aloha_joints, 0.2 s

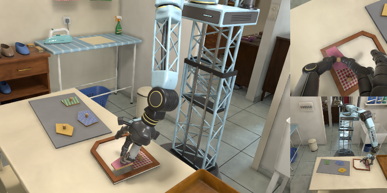R joints -28 82 12 74 106 -37 35, 751 352 75, 35 -27 -90, -51 -86 6, 10, tips 0 -18 176, 30 102 172, 0 16 178, -30 104 172. Torso joints 893. Camera 1191 1011 702, -56 -71 -43, -81 59 7
[-0.483, 1.434, 0.214, 1.293, 1.844, -0.652, 0.607, 0.07, 0.000, -0.018, 0.176, 0.030, 0.102, 0.172, 0.000, 0.016, 0.178, -0.030, 0.104, 0.172, 0.893]

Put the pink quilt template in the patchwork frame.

[-0.487, 1.458, 0.218, 1.264, 1.847, -0.659, 0.610, 0.00, 0.000, -0.013, 0.174, 0.030, 0.102, 0.172, 0.000, 0.007, 0.175, -0.030, 0.104, 0.171, 0.893]
